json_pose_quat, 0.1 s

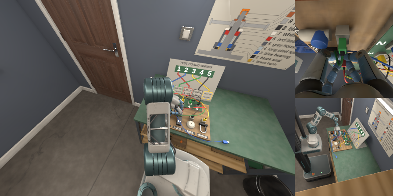R 438 92 68, -1 -62 -79, 70 -57 43, 18, tips 0 -17 156, 12 0 154, 0 20 156, -21 0 156. Base. Head 20 52. Camera 10 188 706, 58 21 -79, 33 -94 0
{"arm": {"position": [0.438, 0.092, 0.068], "rotation": [0.299, 0.875, 0.357, -0.130], "gripper": 0.018, "thumb": [0.000, -0.017, 0.156], "index": [0.012, 0.000, 0.154], "middle": [0.000, 0.020, 0.156], "ring": [-0.021, 0.000, 0.156]}, "base": [0.000, 0.000, 0.000], "head": [0.341, 0.909]}

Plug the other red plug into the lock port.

{"arm": {"position": [0.437, 0.093, 0.065], "rotation": [0.299, 0.875, 0.358, -0.130], "gripper": 0.003, "thumb": [0.000, -0.017, 0.155], "middle": [0.000, 0.016, 0.154], "ring": [-0.017, 0.000, 0.154]}}
